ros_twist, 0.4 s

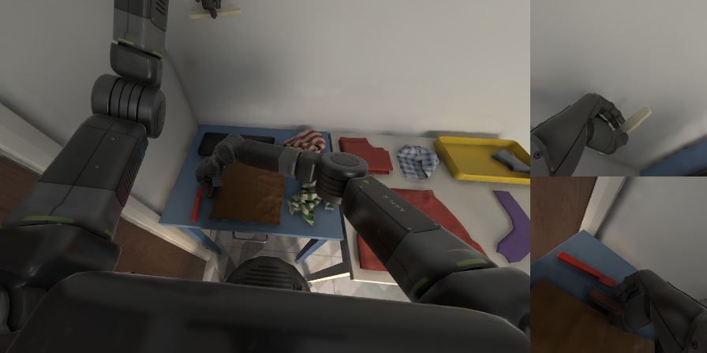R 413 243 792, 0 0 -100, 5 100 0, 31, tips 15 24 124, 21 70 125, 4 70 125, -12 71 122, -28 72 109. L 689 194 1231, 26 0 -97, -97 0 -26, 16, tips 15 -30 124, 21 -61 125, 4 -60 125, -13 -55 121, -28 -58 109. Base. Head 5 55. Camera 83 8 1376, 54 5 -84, 9 -100 0

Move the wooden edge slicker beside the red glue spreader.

right_twist: {linear: {x: 0.001, y: -0.001, z: -0.009}, angular: {x: 0.00, y: 0.00, z: 0.00}}
right_gripper: {position: 0.028}
right_thumb: {thumb_x: 0.000, thumb_y: 0.007, thumb_z: 0.000}
right_index: {index_x: 0.000, index_y: -0.006, index_z: 0.001}
right_middle: {middle_x: 0.000, middle_y: -0.005, middle_z: 0.000}
right_ring: {ring_x: 0.000, ring_y: -0.007, ring_z: 0.000}
right_little: {little_x: 0.000, little_y: -0.006, little_z: 0.000}
left_twist: {linear: {x: 0.000, y: 0.000, z: 0.000}, angular: {x: 0.00, y: 0.00, z: 0.00}}
left_gripper: {position: 0.001}
left_thumb: {thumb_x: 0.000, thumb_y: 0.000, thumb_z: 0.000}
left_index: {index_x: 0.000, index_y: 0.000, index_z: 0.000}
left_middle: {middle_x: 0.000, middle_y: 0.000, middle_z: 0.000}
left_ring: {ring_x: 0.000, ring_y: 0.000, ring_z: 0.000}
left_little: {little_x: 0.000, little_y: 0.000, little_z: 0.000}
cmd_vel: {linear: {x: 0.000, y: 0.000}, angular: {z: 0.000}}
head: {pan: 0.00, tilt: 0.00}
